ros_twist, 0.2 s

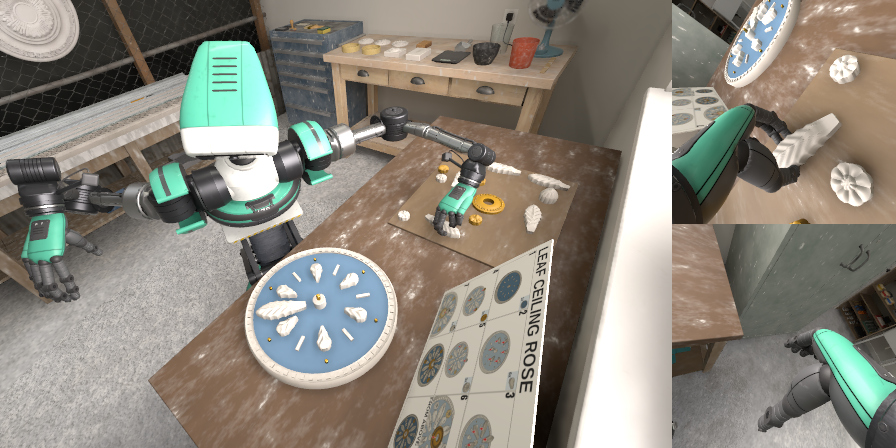R 284 -414 1021, -2 2 -100, 93 -36 -2, 96, tips 15 -12 123, 21 106 124, 4 107 126, -12 107 121, -28 104 102. L 459 468 827, 13 2 -99, -13 99 0, 38, tips 15 -20 124, 24 -74 125, 6 -73 125, -10 -40 60, -21 -39 54. Base. Camera 919 -79 1486, -68 28 -68, 46 88 -10

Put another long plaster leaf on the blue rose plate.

right_twist: {linear: {x: 0.000, y: 0.000, z: 0.000}, angular: {x: 0.00, y: 0.00, z: 0.00}}
right_gripper: {position: 0.096}
right_thumb: {thumb_x: 0.000, thumb_y: 0.000, thumb_z: 0.000}
right_index: {index_x: 0.000, index_y: 0.000, index_z: 0.000}
right_middle: {middle_x: 0.000, middle_y: 0.000, middle_z: 0.000}
right_ring: {ring_x: 0.000, ring_y: 0.000, ring_z: 0.000}
right_little: {little_x: 0.000, little_y: 0.000, little_z: 0.000}
left_twist: {linear: {x: -0.004, y: -0.002, z: 0.038}, angular: {x: 0.00, y: 0.00, z: 0.00}}
left_gripper: {position: 0.024}
left_thumb: {thumb_x: 0.000, thumb_y: 0.000, thumb_z: 0.000}
left_index: {index_x: 0.000, index_y: 0.000, index_z: 0.000}
left_middle: {middle_x: 0.000, middle_y: 0.000, middle_z: 0.000}
left_ring: {ring_x: 0.001, ring_y: -0.004, ring_z: -0.012}
left_little: {little_x: -0.002, little_y: -0.005, little_z: -0.010}
cmd_vel: {linear: {x: 0.000, y: 0.000}, angular: {z: 0.00}}
